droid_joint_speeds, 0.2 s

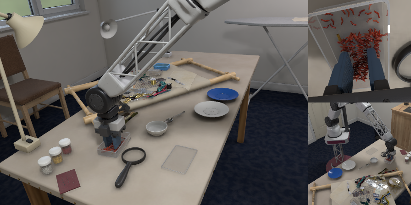R joints -48 36 20 77 0 47 85, 691 735 25, 0 0 -100, -60 -80 0, 24. Camera -68 787 540, 86 -25 -44, -31 -95 -7

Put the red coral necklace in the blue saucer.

[0.00, 0.00, 0.00, 0.00, 0.00, 0.00, 0.00, 0.47]
